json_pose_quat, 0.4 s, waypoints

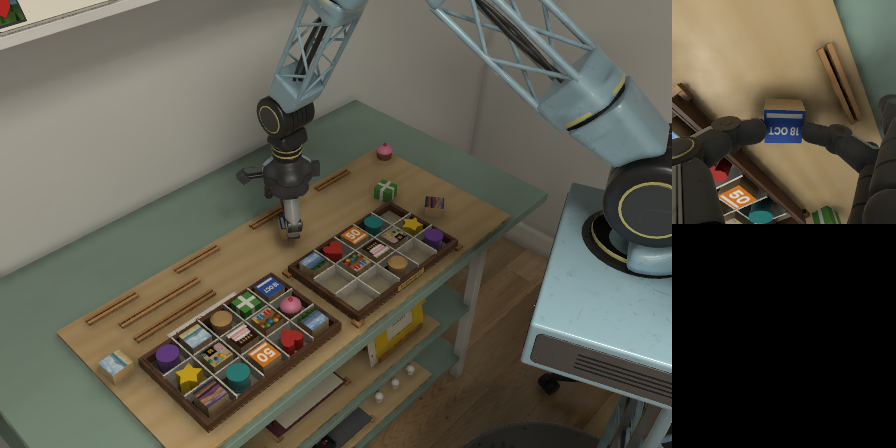R 706 -117 47, 2 -4 -100, 57 -82 5, 34, tips 0 -30 158, 30 105 171, 0 27 160, -30 104 172. Base. Camera 170 917 987, 30 -72 -63, -92 -40 2
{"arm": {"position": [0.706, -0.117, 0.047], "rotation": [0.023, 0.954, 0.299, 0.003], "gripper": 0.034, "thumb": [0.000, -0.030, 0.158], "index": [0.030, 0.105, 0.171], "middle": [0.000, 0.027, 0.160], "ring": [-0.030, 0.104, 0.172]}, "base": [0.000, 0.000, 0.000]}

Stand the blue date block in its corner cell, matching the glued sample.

{"arm": {"position": [0.690, -0.107, 0.081], "rotation": [0.023, 0.947, 0.321, 0.005], "gripper": 0.030, "thumb": [0.000, -0.028, 0.157], "index": [0.030, 0.111, 0.168], "middle": [0.000, 0.025, 0.160], "ring": [-0.030, 0.111, 0.168]}}
